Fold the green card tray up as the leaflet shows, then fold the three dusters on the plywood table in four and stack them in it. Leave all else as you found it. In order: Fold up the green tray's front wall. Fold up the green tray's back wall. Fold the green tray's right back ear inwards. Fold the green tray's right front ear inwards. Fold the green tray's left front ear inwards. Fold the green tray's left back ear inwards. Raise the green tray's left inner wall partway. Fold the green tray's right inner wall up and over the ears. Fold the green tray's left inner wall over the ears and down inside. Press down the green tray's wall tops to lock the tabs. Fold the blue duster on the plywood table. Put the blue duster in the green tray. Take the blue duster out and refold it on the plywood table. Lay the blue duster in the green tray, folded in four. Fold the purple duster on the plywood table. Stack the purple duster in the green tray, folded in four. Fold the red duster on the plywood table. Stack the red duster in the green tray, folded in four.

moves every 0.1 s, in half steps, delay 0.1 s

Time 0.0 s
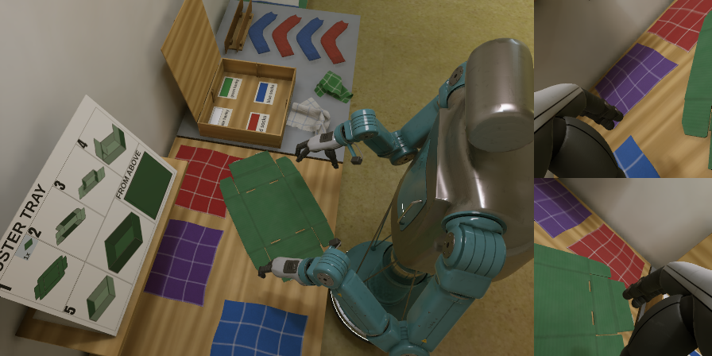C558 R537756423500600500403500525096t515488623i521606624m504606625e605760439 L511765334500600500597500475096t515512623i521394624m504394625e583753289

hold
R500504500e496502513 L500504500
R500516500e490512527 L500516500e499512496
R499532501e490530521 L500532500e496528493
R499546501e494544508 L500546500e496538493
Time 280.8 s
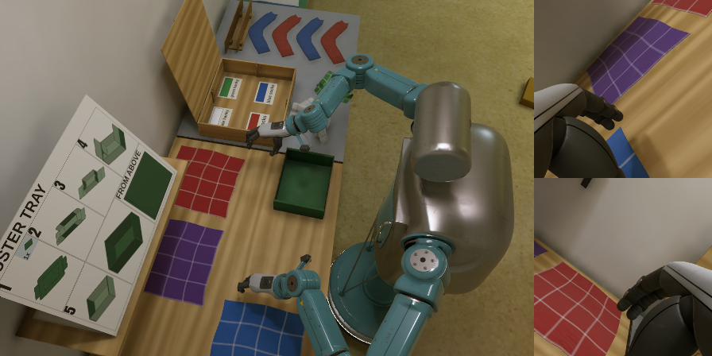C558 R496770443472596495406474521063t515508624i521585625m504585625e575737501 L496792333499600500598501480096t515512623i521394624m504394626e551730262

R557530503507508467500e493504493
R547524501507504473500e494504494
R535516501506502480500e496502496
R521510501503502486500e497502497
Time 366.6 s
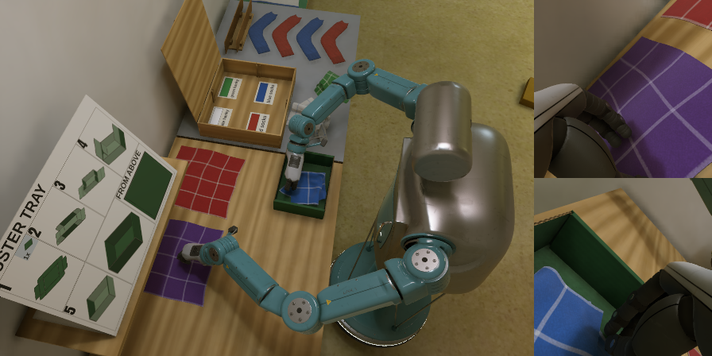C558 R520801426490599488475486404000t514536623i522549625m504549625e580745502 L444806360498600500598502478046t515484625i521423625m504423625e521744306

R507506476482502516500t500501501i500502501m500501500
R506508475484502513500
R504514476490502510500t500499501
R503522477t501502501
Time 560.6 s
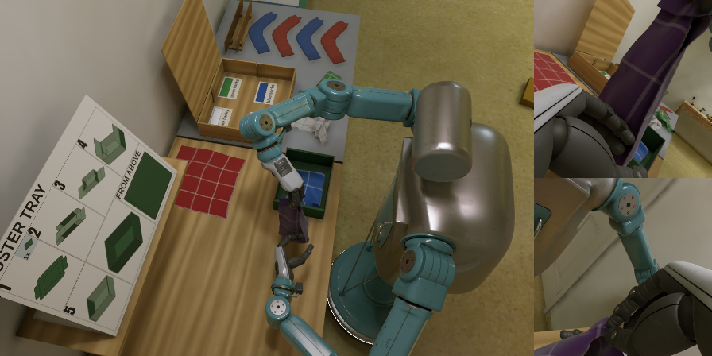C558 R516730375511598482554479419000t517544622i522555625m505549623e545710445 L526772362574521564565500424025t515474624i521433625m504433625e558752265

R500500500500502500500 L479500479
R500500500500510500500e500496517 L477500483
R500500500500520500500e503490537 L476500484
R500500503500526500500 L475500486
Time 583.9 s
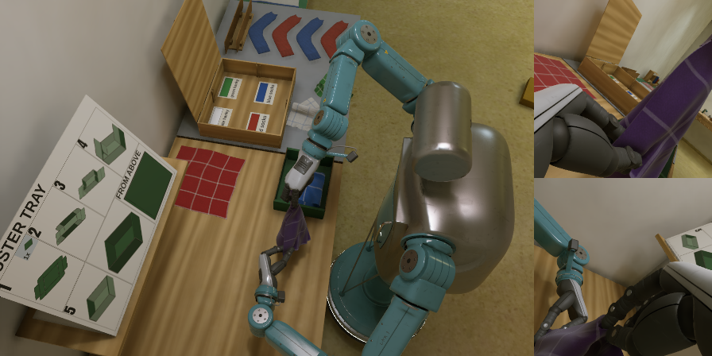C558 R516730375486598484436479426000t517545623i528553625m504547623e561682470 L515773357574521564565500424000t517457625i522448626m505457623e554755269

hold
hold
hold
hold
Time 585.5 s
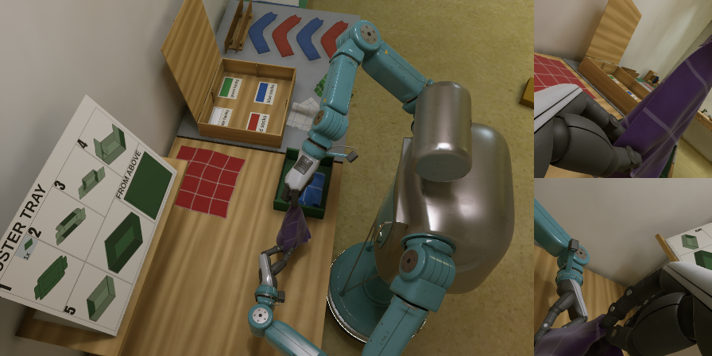C558 R516730375486598484436479426000t517545623i528553625m504547623e561682470 L515773357574521564565500424000t516457625i522448626m505458623e553755269

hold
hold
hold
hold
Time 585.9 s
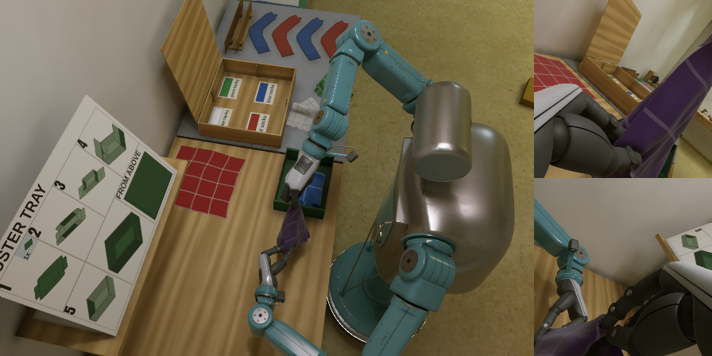C558 R516730375486598484436479426000t517545623i528553625m504547623e561682470 L515773357574521564565500424000t516457625i522448626m505458623e553755269

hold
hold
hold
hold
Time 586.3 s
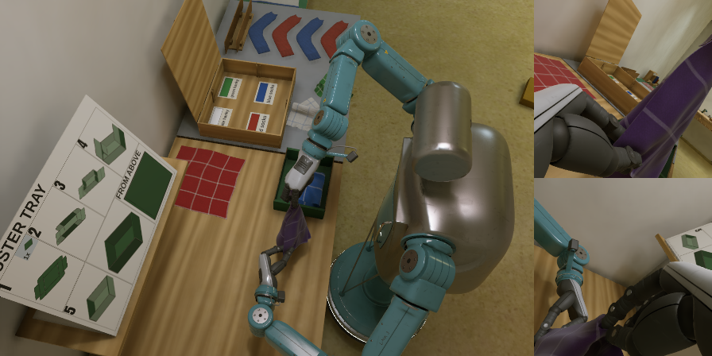C558 R516730375486598484436479426000t517545623i528553625m504547623e561682470 L515773357574521564565500424000t516457625i522448626m505458623e553755269

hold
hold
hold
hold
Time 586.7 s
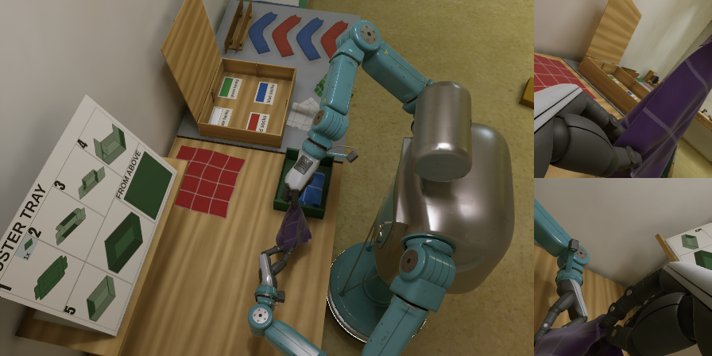C558 R516730375486598484436479426000t517545623i528553625m504547623e561682470 L515773357574521564565500424000t516457625i522448626m505458623e553755269

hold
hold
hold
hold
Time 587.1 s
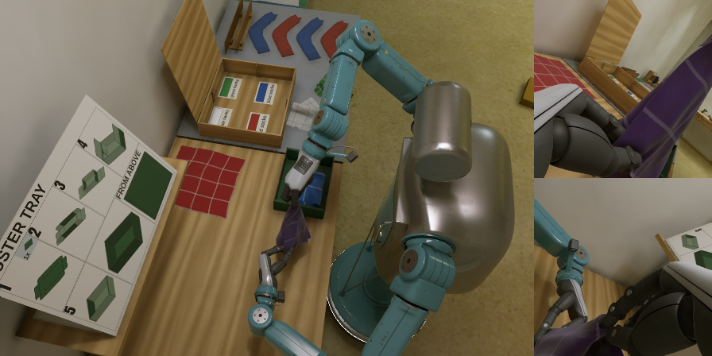C558 R516730375486598484436479426000t517545623i528553625m504547623e561682470 L515773357574521564565500424000t516457625i522448626m505458623e553755269

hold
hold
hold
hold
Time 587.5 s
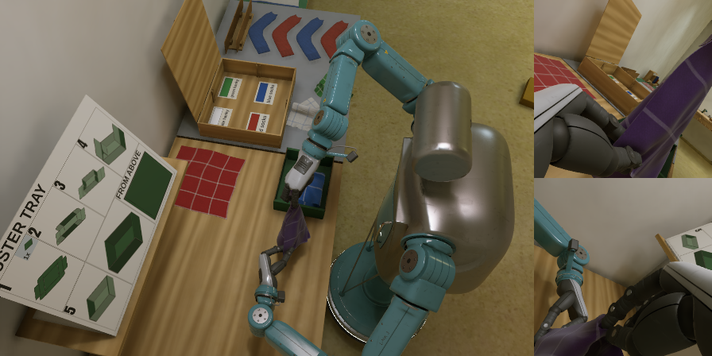C558 R516730375486598484436479426000t517545623i528553625m504547623e561682470 L515773357574521564565500424000t516457625i522448626m505458623e553755269

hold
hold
R492496506501508499500 L487488493492496506500
R482490510501516499500 L476478487482490513500
R477490511500522497500 L472472486479488516500
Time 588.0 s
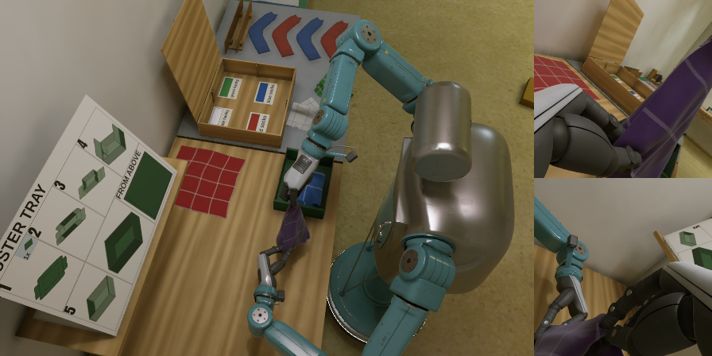C558 R516729376486598485435479427000t517545623i528553625m504547623e561682470 L514773357573523564566499425000t516457625i522448626m505458623e553754269

R477492511500522497500 L470474487480488514500
R476494513501522499500 L470474487480488514500
R476496513501522499500 L470474487479488516500
R477496511500522500500 L472474486479488516500
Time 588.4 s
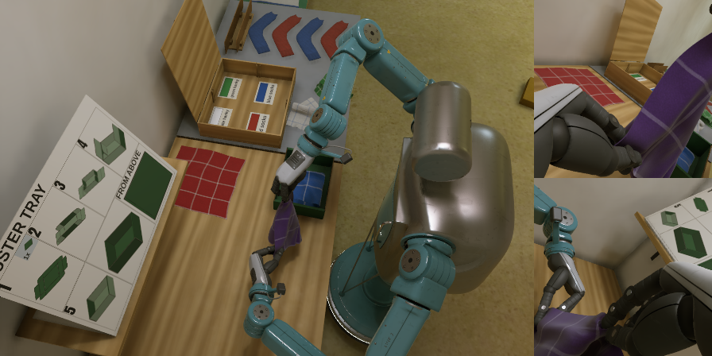C558 R511728378486598487424481438000t517545623i528553625m504547623e561679468 L507768354564541565572496431000t517456625i522447626m505458623e553746265

R479498513500522500500 L472474486479490516500
R479500513501522499500e504486484 L472474489480490514500
R479504513501522499500e504486484 L472474489480488514500
R477504511501522499500e500492483 L470476487479488516500
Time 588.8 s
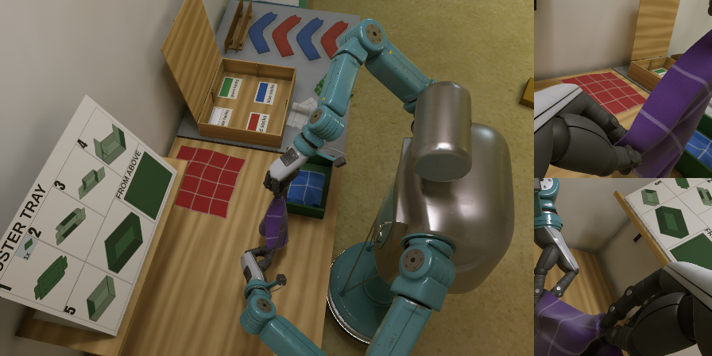C558 R506727382485598491414482453000t517545623i528553625m504547623e562677466 L500762351552559562579494439000t517456625i522447626m505458623e552739263

R477506511501522499500e499494484 L470476487479488516500
R476506510500522497500e497496483 L472476489479488516500
R476506510500522497500e497496483 L473476490480488514500
R477508509501520499500 L475480492480490514500
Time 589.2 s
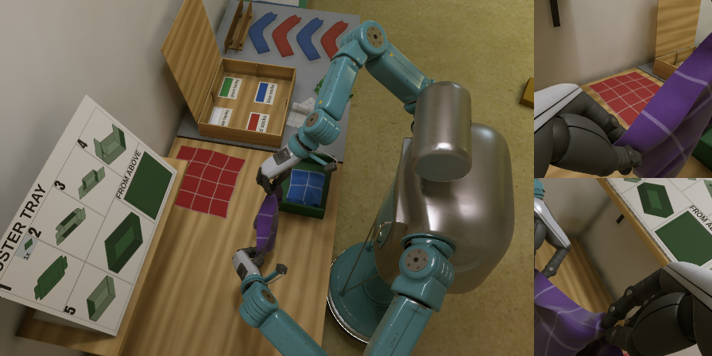C558 R501729384486599493407484467000t517545623i528553625m504547623e562676462 L493758348539573556585495447000t517456625i522447626m505459623e550735263

R477512509501520499500 L473480493479490516500
R477514509501522499500 L473480493479488516500
R477518509501522499500 L472480494479488516500
R476518507500522500500t501523489 L472482494479488516500
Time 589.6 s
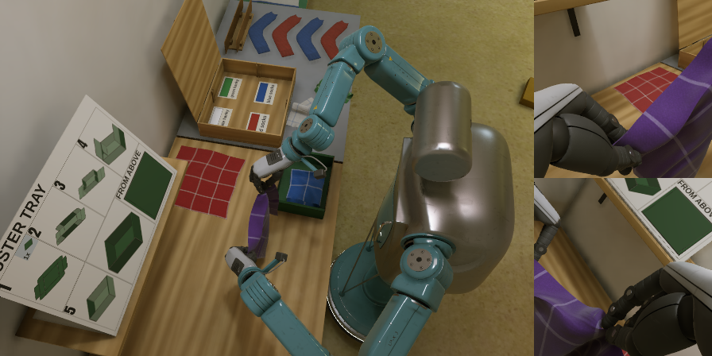C558 R496731386486599496403486482000t517545623i528553625m504547623e560676458 L487754346526584547589497455000t517456625i522447626m505459623e547733264

R475518506500522500500 L473484496479488516500
R476518504501522499500 L473486496480488514500
R477520506501522499500 L475486497480490514500
R476520504500522497500i492483492 L476488499477490514500
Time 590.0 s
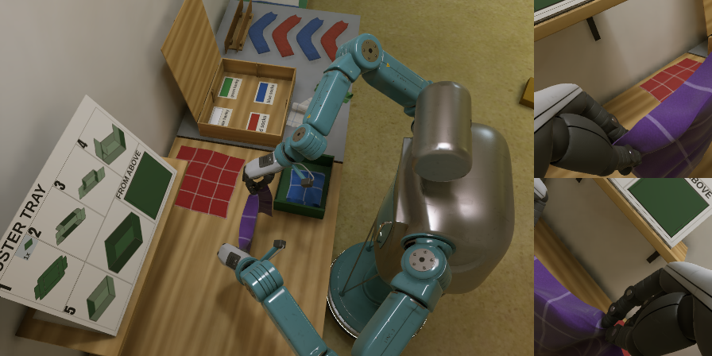C558 R491735387487599499401487498000t517545623i528553625m504547623e558677452 L481751345513593535593501463000t517455625i522447627m505459623e543731267

R475520503500522497500e480528477 L475488500479488516500i497523489
R475522503501522499500e475540480 L472490500479488516500
R476522501501522499500i494481491e475544480 L473492501479488516500
R475522500500520500500i495481491e479540479 L475492500479488516500
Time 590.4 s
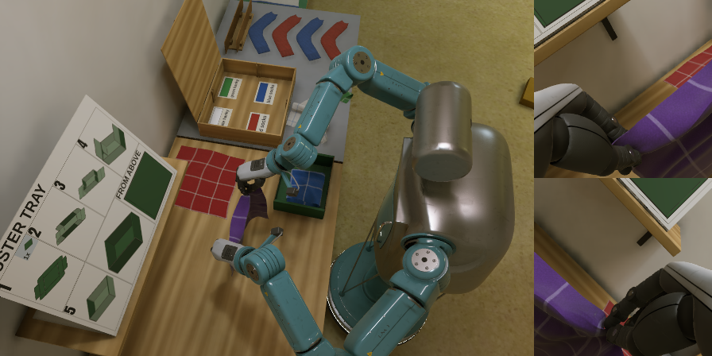C558 R486740388489599501402489514000t516546623i524554626m504548623e554683448 L475749344500598520595506470000t517455625i521446627m505459623e538731272

R477522500500520500500e483536477 L477494500480490514500
R484514501e487524482 L484494501489494509500
R494506500501504499500
hold
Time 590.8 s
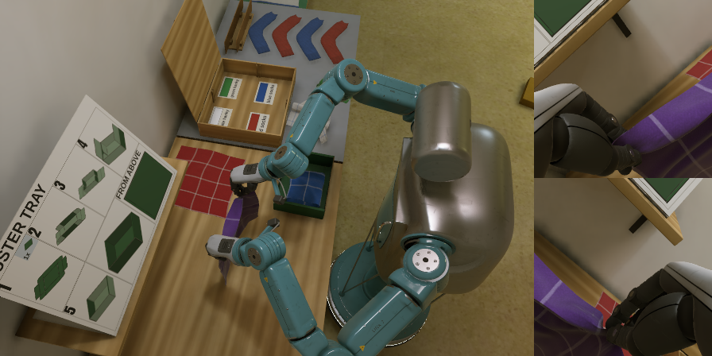C558 R481743389490599503404489525000t516546623i522555626m504548623e550690443 L470747344492599510596511475000t517455625i521446627m505459623e534730276

hold
hold
hold
hold
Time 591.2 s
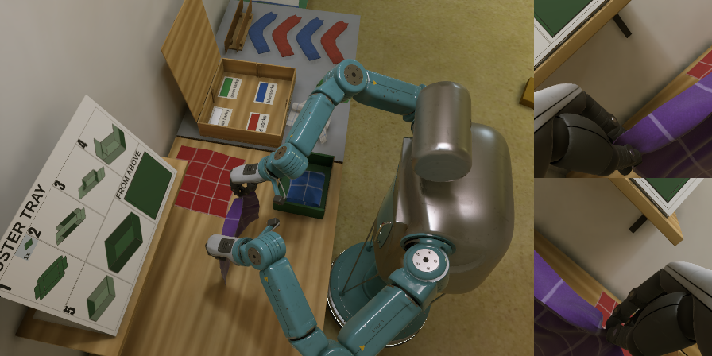C558 R482743388490599503404490525000t516546623i522555626m504548623e550691443 L470747344491599510596511475000t518455625i521446627m505459623e534730276

hold
hold
hold
hold
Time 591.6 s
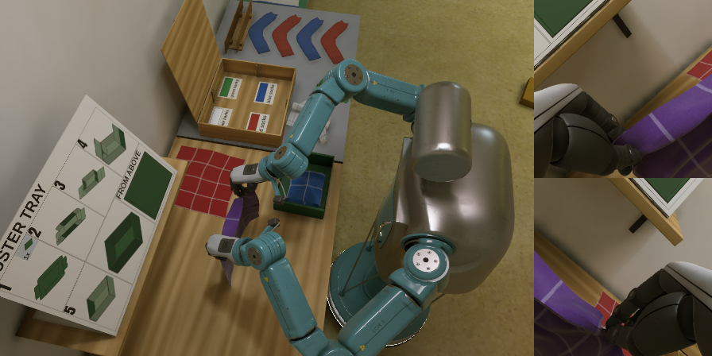C558 R482743388490599503404489525000t516546623i522555626m504548623e550690443 L470747344491599510596511475000t518455624i521446627m505459622e534730276

hold
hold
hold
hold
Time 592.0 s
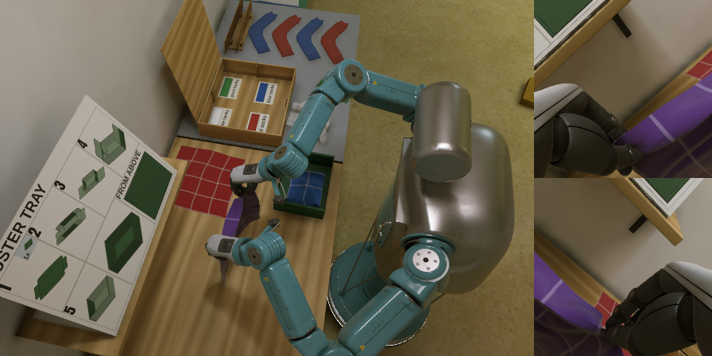C558 R482743388490599503404489525000t516546623i522555626m504548623e550690443 L470747344491599510596511475000t518455624i521446627m505459622e534730276

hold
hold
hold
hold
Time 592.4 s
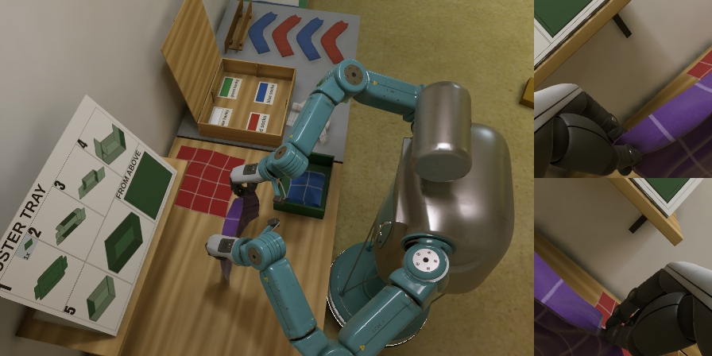C558 R482743388490599503404489525000t516546623i522555626m504548623e550690443 L470747344491599510596511475000t518455624i521446627m505459622e534730276

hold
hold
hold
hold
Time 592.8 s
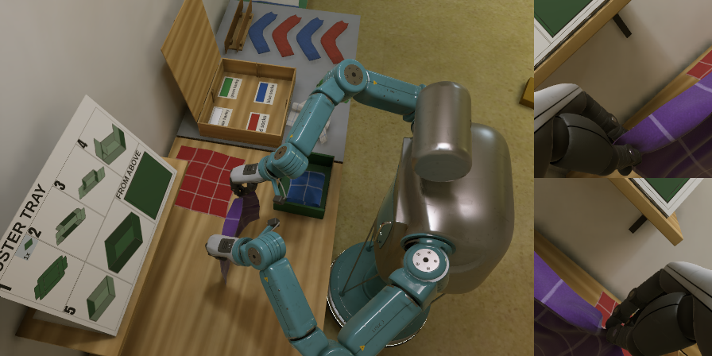C558 R482743388490599503404489525000t516546623i522555626m504548623e550690443 L470747344491599510596511475000t518455624i521446627m505459622e534730276

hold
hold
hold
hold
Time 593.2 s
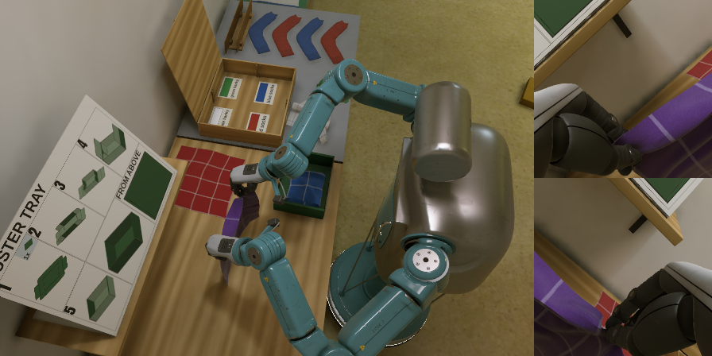C558 R482743388490599503404489525000t516546623i522555626m504548623e550690443 L470747344491599510596511475000t518455624i521446627m505459622e534730276

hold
R504518499e494516506 L504518499e507498493
R508534497e489532511 L508534497
R514542497e484540513 L516540496
R516538499e487538510 L518536496
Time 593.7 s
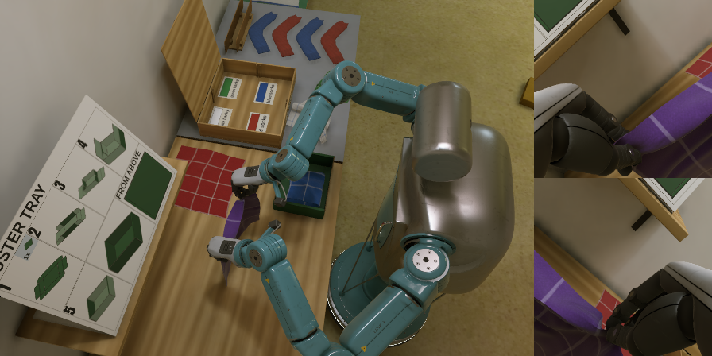C558 R483747388490599503404489524000t516546623i522555626m504548623e549694444 L471751344491599510596511475000t518455624i521446627m505460622e535731274

R521530496e490536513 L523530494
R527528493e490538510 L528528491
R531526491e492536509 L533526493
R534526491e492538506 L534526491499500499500
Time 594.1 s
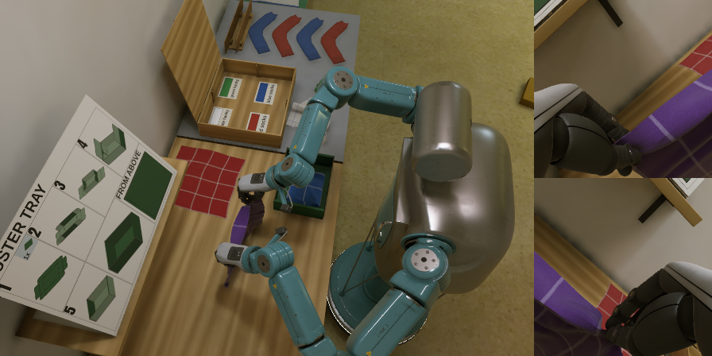C558 R487754387490599503404489525000t516546623i522555626m504548623e546702447 L476758342491599510596511475000t518454624i521446627m505460622e540732270

R534524491e493538504 L533526493
R533526493e494538506 L531524491500500497500
R530528493500500497500 L530526493
R530530493499500496500 L527528493500500497500
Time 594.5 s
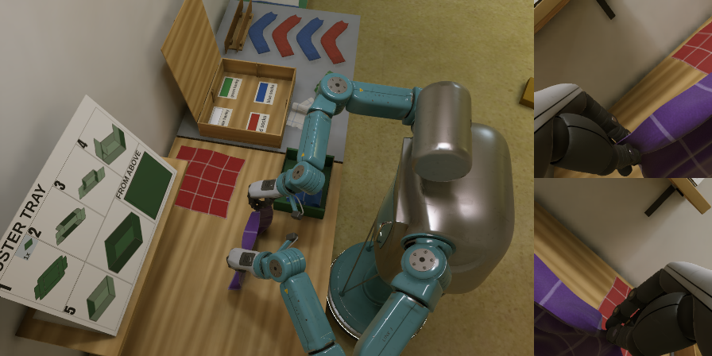C558 R494759385490599503404489525000t516546623i522555626m504548623e545710448 L483763341492599509596510475000t518454624i521445627m505461621e544732266

R528528491 L528530494499500496500
R530528493500502497500 L530528493
R530530493500502494500e499528499 L530528493500500497500
R527530493e499540499 L528530491499500496500
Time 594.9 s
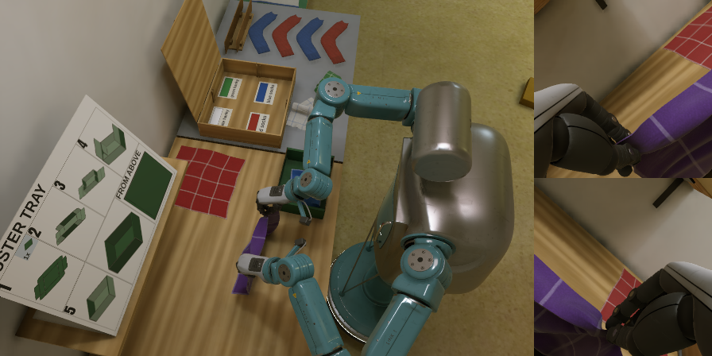C558 R499764384491600502404491525000t516546623i522555626m504548623e544713448 L488768339494599509597508475000t517454624i521445627m505461621e548732263

R527530493499500496500e499536499 L527528493499500496500
R530530493499500496500 L528530494499500493500t501474487
R530528493500500494500 L527528493
R527528493499500493500 L530528493499500496500
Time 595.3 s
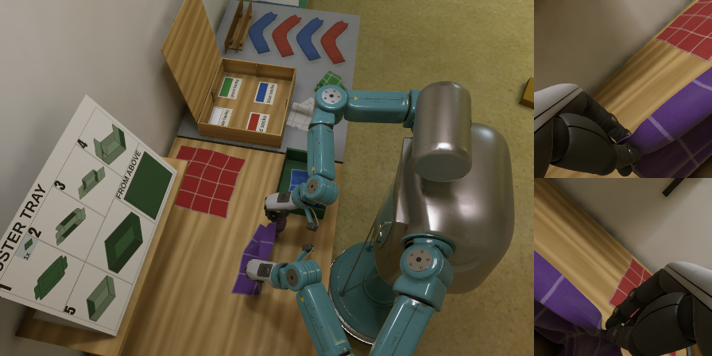C558 R505771382494600501403494525000t516546623i522555626m504548623e544720448 L494774338496600508597505475000t517453624i521445627m505460622e552731261

R527530493499500493500 L528528491499500493500
R525532494499500493500 L525530494499500493500
R524532496499500493500 L523532494499500493500
R523532494497500492500e503532500 L521534496497500492500
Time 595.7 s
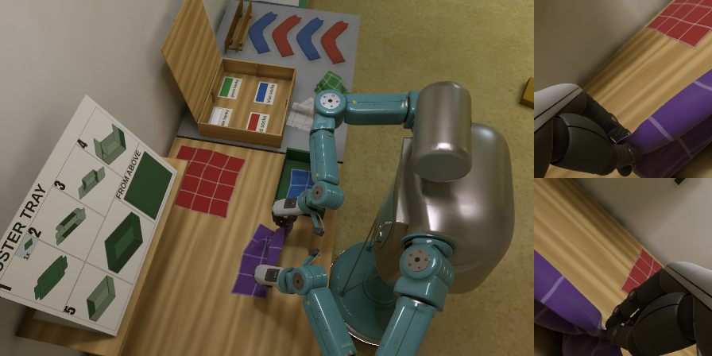C558 R512778381499600500403499525000t516546623i522555626m504548623e544724447 L501781336501600507597500475000t518453624i521445627m505460622e555731259

R520534494497500492500e506542500 L520534494499500490500
R518534496499500490500e506538500 L518534496499500490500
R511522497 L511520497
L503508500
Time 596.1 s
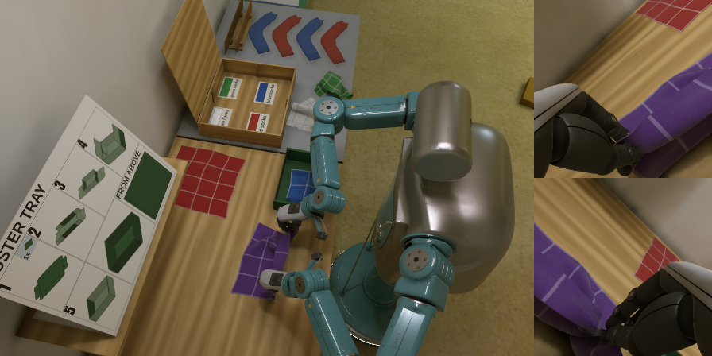C558 R517785379506600499403506525000t516546623i522555626m504548623e545732447 L505788335508600506597494475000t517453624i521445627m505460622e556732259

hold
L500500500
hold
hold
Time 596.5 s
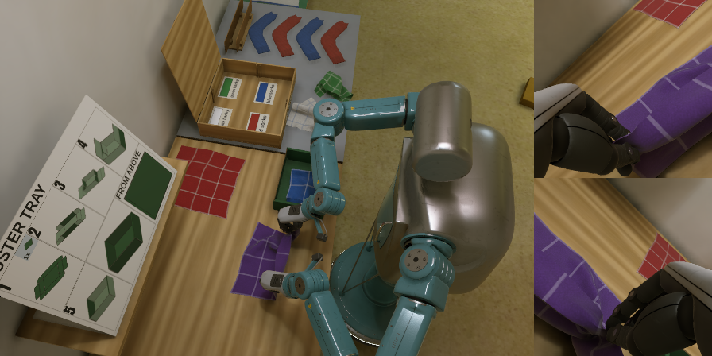C558 R517786379507600499403507525000t516546623i522555626m504548623e545732447 L506790335508600505597493475000t517453624i521444627m505460622e556732259

hold
hold
hold
hold
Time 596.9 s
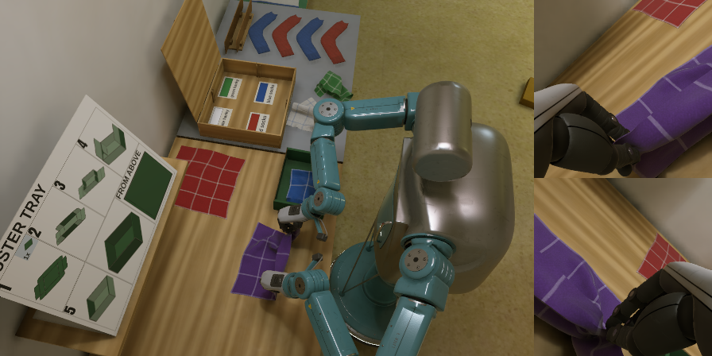C558 R517786379507600499403507525000t516546623i522555626m504548623e545732447 L506790335508599505597493475000t517453624i521445627m505460622e556732259

hold
hold
hold
hold
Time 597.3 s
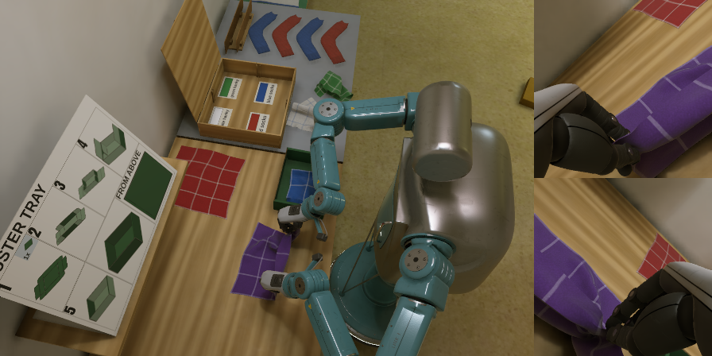C558 R517786379507600499403507525000t516546623i522555626m504548623e545732447 L506789335508600505597493475000t517453624i521445627m505460622e556732259

hold
hold
hold
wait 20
R494482503500490503500 L494482500500500503500
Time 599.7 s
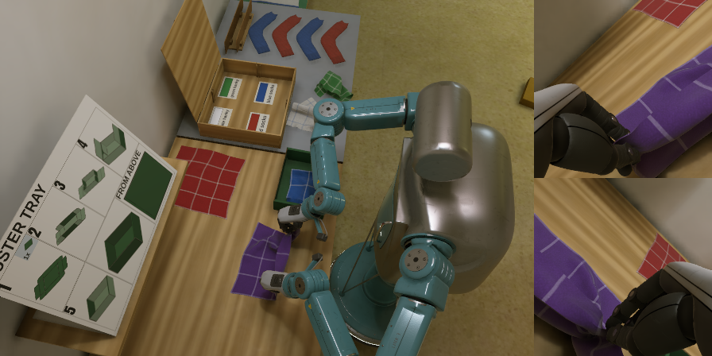C558 R517786379507600499403507525000t516546623i522555626m504548623e545732447 L506790335508600505597493475000t517453624i521445627m505460622e556732259

R489464503500480506500 L489464503500500506500
R484456504500476506500 L484456504500500506500
R482458504500474506500 L483458506501500504500
R480458506500474506500 L482460504503500506500
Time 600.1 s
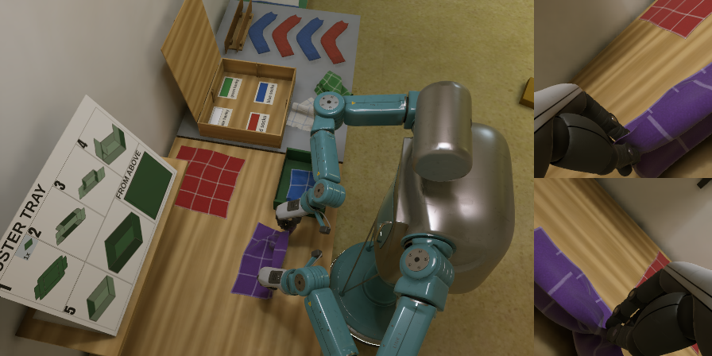C558 R515779380503600500401503512000t516546623i522555626m504548623e545729450 L503782335505600506597497475000t517453624i521445627m505460622e555731259

R480460506500476506500 L479460504501500507500
R477462506499478504500 L477462506500500506500
R477464506500478503500 L476462507501500504500
R473464507500478503500 L473466507
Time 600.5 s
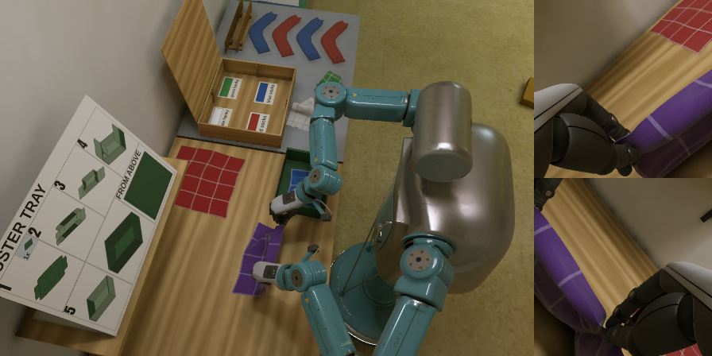C558 R510771381499600500400499494000t516546623i522555626m504548623e545724455 L499774337501600507597501475000t517453624i521445627m505460622e553730260

R473466507499478504500e504476524 L472466506501500504500
R469468509499478504500 L470468507
R469468509499478504500 L469468509500500503500
R466468509499478504500 L466468509501500504500
